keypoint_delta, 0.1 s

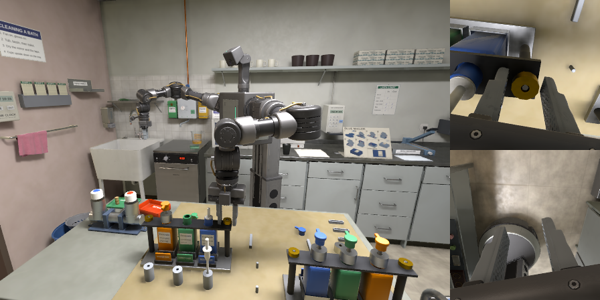R -559 300 1531, 0 100 -1, -12 1 99, 38. L 6 395 629, 0 100 0, 98 0 -20, 37. Base. Camera 553, 0 25 97, 100 0 0

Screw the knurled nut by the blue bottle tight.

R500500500500500500500500500 L500500500500500501500500499 B500500500
